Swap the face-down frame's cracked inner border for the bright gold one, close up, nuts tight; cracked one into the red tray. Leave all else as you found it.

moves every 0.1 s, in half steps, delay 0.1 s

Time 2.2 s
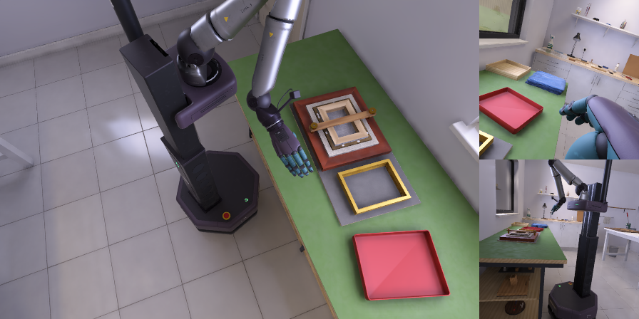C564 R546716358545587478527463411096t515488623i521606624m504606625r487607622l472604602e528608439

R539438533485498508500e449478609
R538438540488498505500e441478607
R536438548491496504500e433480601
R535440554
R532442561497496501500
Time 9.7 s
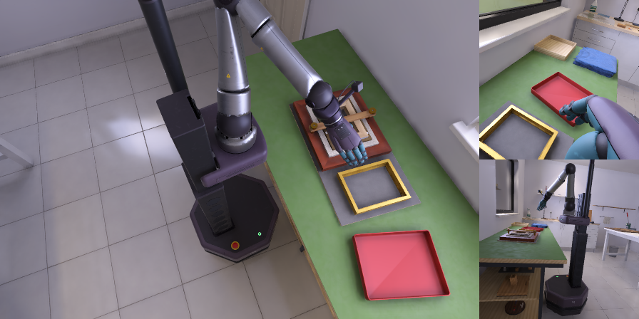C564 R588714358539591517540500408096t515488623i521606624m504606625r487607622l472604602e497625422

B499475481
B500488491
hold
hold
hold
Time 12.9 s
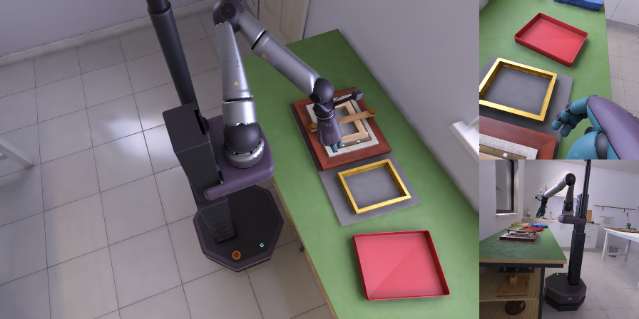C564 R578737391530589534507533406035t516522624i524572625m506572624r490540565l479539559e485653442

R472554613490562529500i500503500r500500501e484614554
R475548602479570537500l500499500e519608550
R480542588474574543500e562590541
R485542573476576548500e599568530
R490544564480574548500
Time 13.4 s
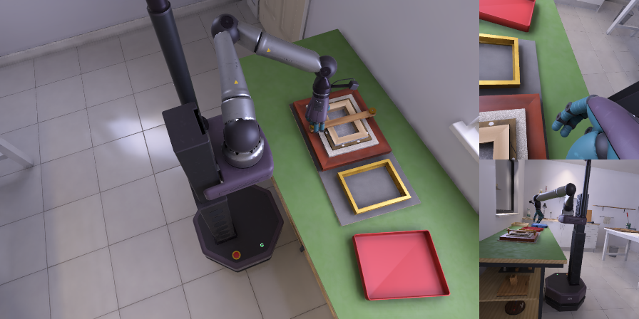C564 R572749413520597511456519412040t515519625i523574625m506574625r490540566l478539560e490674452

R494550546487556538500
R498556526495534524500
R497546510
hold
R499508497
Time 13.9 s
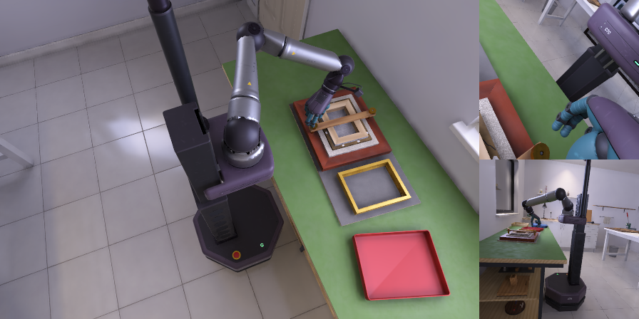C564 R570759420501600500428500430040t515519625i523574625m506574625r490540566l478539560e505681453

hold
hold
hold
R499498497500500500500
hold
R498506499
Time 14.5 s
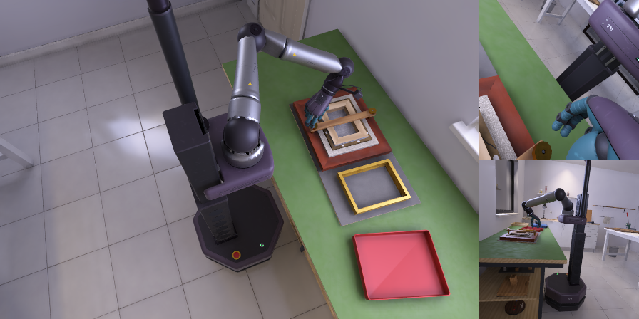C564 R570760420500600500428500430040t515519625i523574625m506574625r490540566l478539560e505681453

R500518500
R500532500
R501538498e507528504
R501536498
R499530497
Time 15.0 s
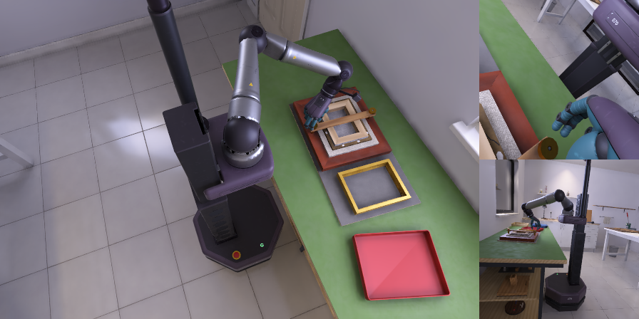C564 R571766420500600500428500430040t515519625i523574625m506574625r490540566l478539560e506685454

R499518497
R499510497
R499502497
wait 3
Rt500504500i500498500m500498500
Rt500506500i500496500m500495500
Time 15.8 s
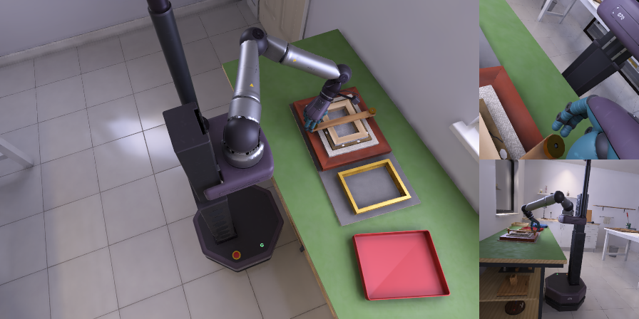C564 R571769420500600500428500430039t515520625i523574625m506574625r490540566l478539560e507687454

Rt500506500i500496500
Rt500505500i500496500m500495500
Rt500505500i500496500m500495500
Rt500500499i500496500m500495500
Ri500496500m500495500
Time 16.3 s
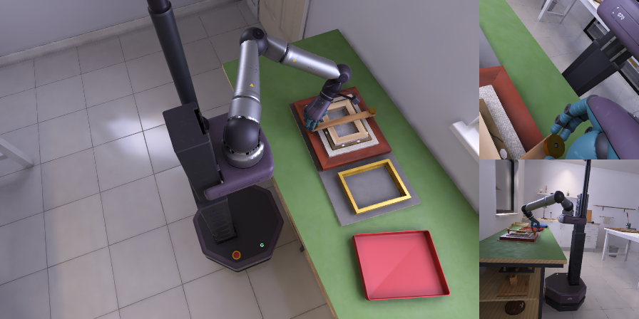C564 R571769421500600500428500430026t515525625i523567625m506566626r490540566l478539560e507687454

Ri500496500m500500499
Ri500496500m500500499
Ri500500499m500498499
Rt500508499i500497499m500494499r500500498l501501499
Rt501515497i499494498m500491498r500500497l501500497
R499498497500498500500r500500497
R499500497500470500500t501511498m500493498r500500497l501500497
R499500497500428500500t501511497r500500497e432504506
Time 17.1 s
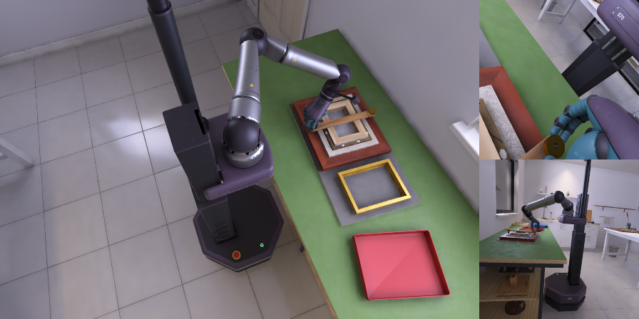C564 R571769420500600500429500430023t515526624i524565625m506564625r490540563l479539557e506687454

R499500497500392500500r500500497l501501498
R499498497500376500500r500500497l500500498e382498498
R499498497500370500500t500513497m500493497l500500498
R501498498501370498500t500515496i499493498r500501497l500500498
R500498500499370497500t500517496i499492498m500492497l500501498e392462474
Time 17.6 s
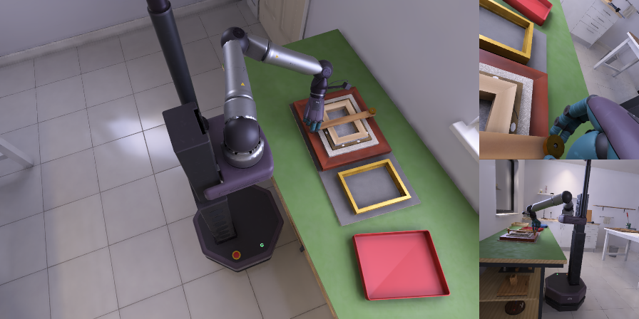C564 R571769420499600501502501400023t516526624i523565625m506563625r490540559l479539554e483684453

R500498500499370497500
R498498499499374497500r499501499l500501499
R499500497501380498500m499491496l500501499
R499502497501388498500
R498502495499398497500r500501499l500501499
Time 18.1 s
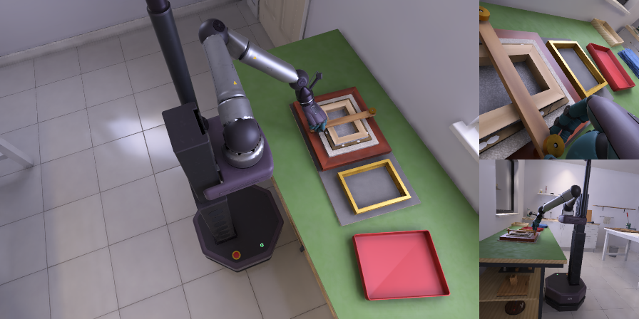C564 R571769420499600500582501442022t516527624i523565625m506563625r490541557l478541551e479661445

R498500495499406497500e688330398
R499498497501408498500m500494498r500502499
R499496502503404499500e687406384
R498496504504400500500t498516495i499490497m501497499
R497496505504398502500
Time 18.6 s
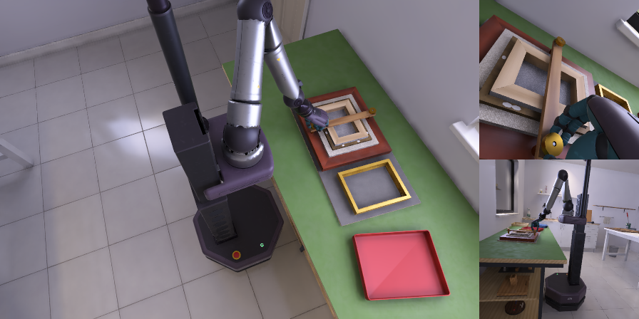C564 R571769420500600498599500511021t517527624i524566625m505560624r490543556l478542551e517635424

R496496503505394503500e625478395
R496496503504392502500
R496496500504392502500t502509498i498494499m500496499
R496496500504392502500t503509498
R496496500502392501500e562506435
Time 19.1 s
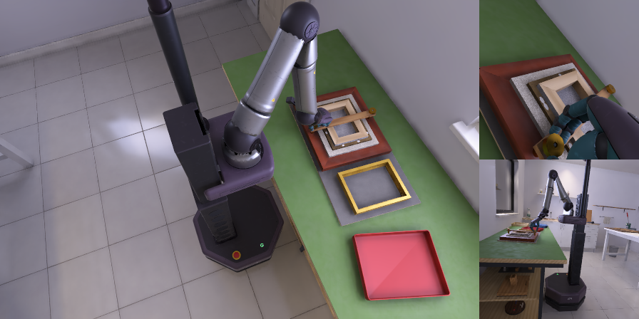C564 R571769420501600499562500578021t512527624i524565625m506563625r490543556l478542551e540632403

R496498498502390501500t504511497i499494498e544514471
R495498497499386502500t504513497i499493498m500495498
R495498497499378502500t504516496i499492498
R494498495499374502500t503517495i499492497m500495497
R494498495499370502500t503517495m500495498
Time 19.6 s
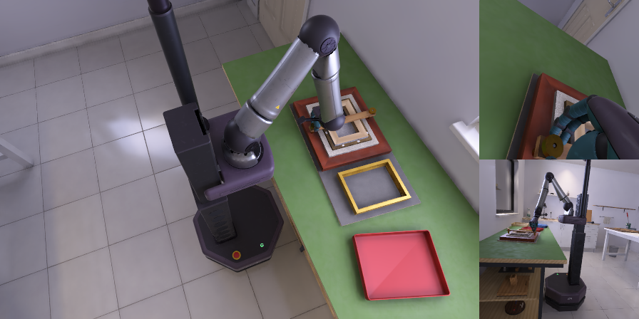C564 R571769421501600501482499598021t514526624i524564625m506561625r490543556l478542551e548636401

R494498495497370501500e510544559
R494498495497372501500e501542565
R496498494497400501500
hold
hold
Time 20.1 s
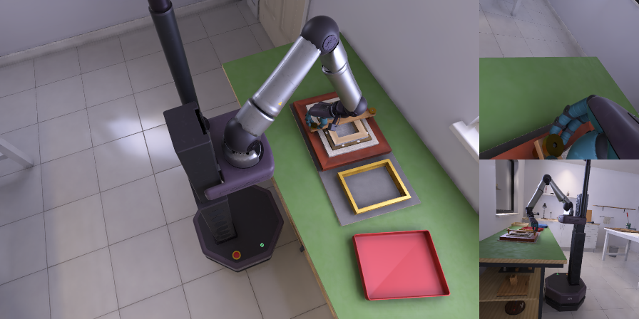C564 R571769421500600501413500549021t514527624i524565625m506562625r490543556l478542551e549644411

R497498492500494500500
Rt505516495
hold
hold
R499498497500500500500
hold
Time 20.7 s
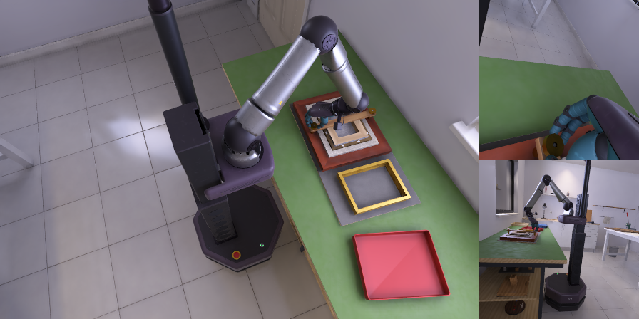C564 R571769421500600501410499544021t514527624i524565625m506562625r490543556l478542551e549644411

hold
hold
R499498497500500500500
hold
hold
hold
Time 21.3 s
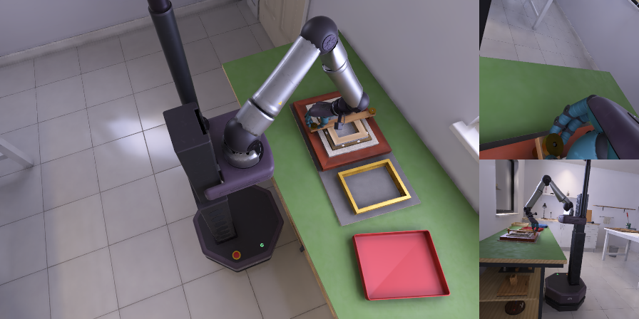C564 R571769421499600501410499543021t515527624i524565625m506562625r490543556l478542551e550644411

R498498495499510497500t504513497
R496496494499524497500t502506499i499496499m500498499
R496496494499562497500t500499500i500501500m500501500
R496498494500600500500t500498500i500503500m500503500
R498498495500626500500t501496500i500505500m500505500
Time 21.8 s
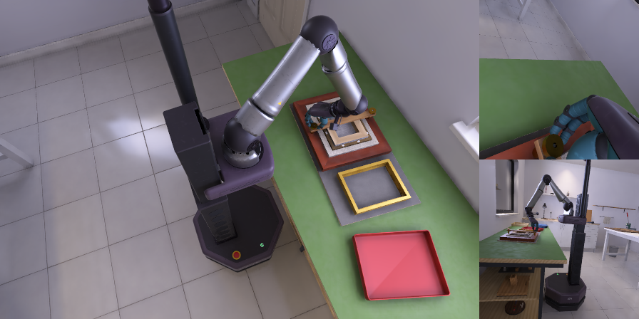C564 R571769421500600500426500567025t514524624i524566625m506563625r490543556l478542551e549642408

R498498495500638500500t502496500i500505500m500509500r500498503l500499503
R500498496500638500500t501496500r500497504
R500498496500636500500m500504500r500498507l501498506
R501500494498630499500t500501500r500500504l500499504
R497500492497626501500r500500503l500500503e452478525
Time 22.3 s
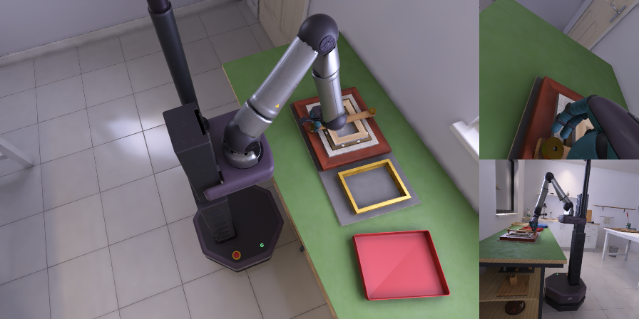C564 R571768422500600501515499599036t515520624i524571625m506572625r490541562l478540556e545634401

R496500489497622501500r500500502l500500502e433490560
R496500489498620499500r500500502e419496580
R498500490498618499500r500500502e407502587
R496500489498618499500i500501500r500500502l501500501
R496500489498618499500
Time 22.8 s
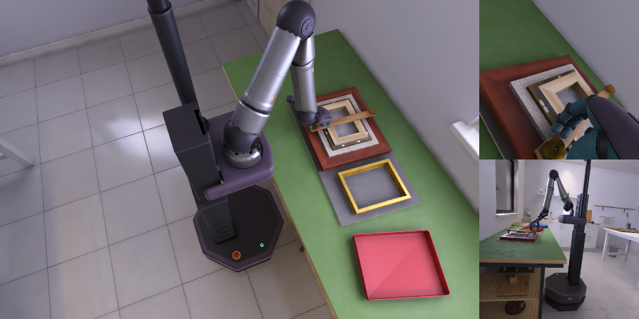C564 R571769421500600501585500552035t515522624i524571625m506572625r490541565l478540558e529633416

R494498490498616499500
R493500492498614499500l500499501
R492500494497612501500
R493498501500612500500e276650620
R494494508503614499500
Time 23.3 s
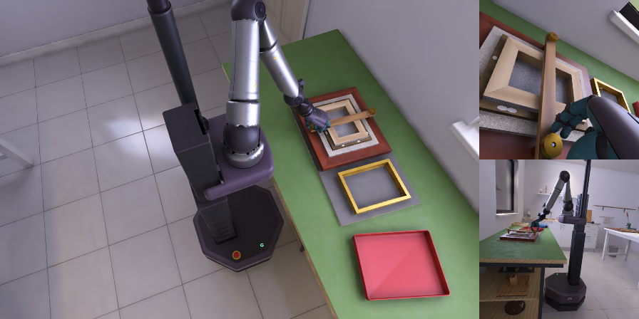C564 R571769419499600499596501472035t515522624i524572625m506572625r490541566l479539560e493647439

R496494507502622496500
R498494504501630498500
R497496501498636499500
R497498496500638500500
R497498496499640502500
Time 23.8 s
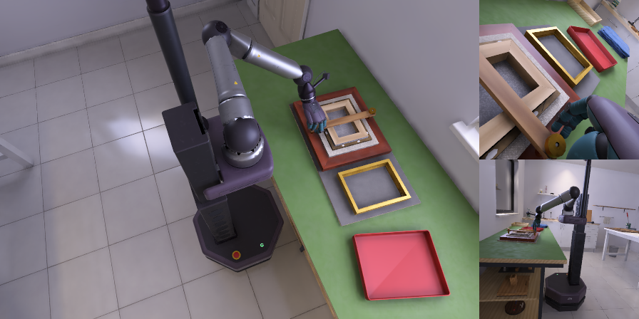C564 R571769421500600501534500406035t515522624i524572625m506572625r490541566l479539560e479679452

R497498496499640502500
R497498496499642502500e631526512
R496498498501642503500
R496498498501640503500e629510494
R496498498503638504500
